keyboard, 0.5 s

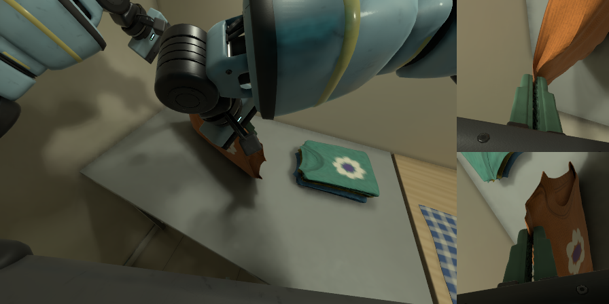R 50 240 266, 46 80 38, -62 60 -51, 4. L -167 177 537, 37 79 49, -61 61 -51, 3. Base. Head 6 49. Camera 1255, 0 75 66, 100 0 0

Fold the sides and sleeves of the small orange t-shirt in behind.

R> d25 r54 w36 i6 q7 l6 z2 L> a3 r54 w2 i6 q8 l6 z2
